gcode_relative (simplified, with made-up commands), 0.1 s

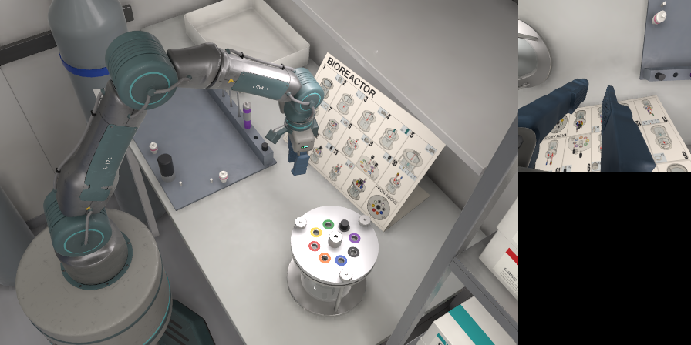R 496 -277 171, 1 2 -100, 70 72 2, 28. Base. Camera -247 -668 1223, 50 34 -80, 56 -83 0

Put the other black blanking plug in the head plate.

G91 G1 X12.1 Y23.0 Z-11.3 A-0.4 B0.6 C-2.1 S27.6
